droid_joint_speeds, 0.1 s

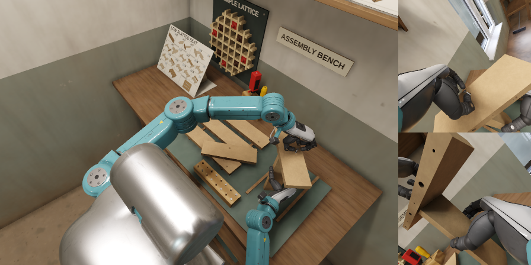R joints 17 10 -31 114 -41 -42 138, 571 -86 184, 77 63 0, 63 -77 0, 59, tips 15 9 124, 24 83 125, 7 83 125. L joints 109 3 -84 60 91 -58 9, 593 -96 300, 7 -9 -99, -63 77 -11, 8, tips 18 -31 106, 18 -63 108, 6 -44 72. Torso joints 312. Base. Camera 18 -170 959, 47 44 -77, 68 -73 0

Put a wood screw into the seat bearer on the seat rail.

[0.00, 0.00, 0.00, 0.00, 0.00, 0.00, 0.00, 0.54, 0.000, 0.000, 0.000, 0.000, 0.000, 0.000, 0.000, 0.000, 0.000, 0.05, -0.02, 0.04, -0.04, 0.03, -0.06, -0.02, 0.92, 0.000, 0.000, 0.000, 0.000, 0.000, 0.000, 0.000, 0.000, 0.000, 0.000, 0.000, 0.000, 0.00]
